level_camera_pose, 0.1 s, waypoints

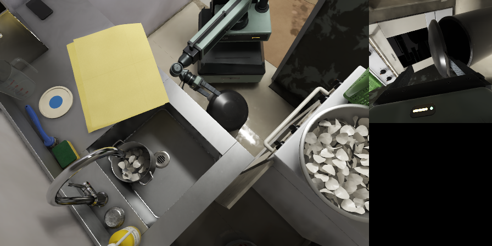R 80 1166 527, 81 37 -46, -28 93 24, 108. Camera 1643, -7 95 30, 100 8 0
R520792382581537454472593524108

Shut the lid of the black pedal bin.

R520806383570559460449581529108
